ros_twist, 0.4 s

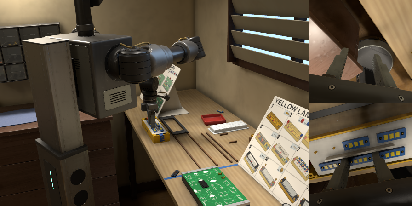R 367 25 818, 0 0 -100, -45 -89 0, 43. L 369 303 880, 0 0 -100, 21 -98 0, 47. Base. Camera -565 -1069 1415, 62 71 -32, 74 -67 -6

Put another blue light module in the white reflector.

right_twist: {linear: {x: -0.002, y: 0.000, z: 0.000}, angular: {x: 0.00, y: 0.00, z: 0.00}}
right_gripper: {position: 0.058}
left_twist: {linear: {x: 0.000, y: 0.000, z: 0.000}, angular: {x: 0.00, y: 0.00, z: 0.00}}
left_gripper: {position: 0.047}
cmd_vel: {linear: {x: 0.000, y: 0.000}, angular: {z: 0.000}}
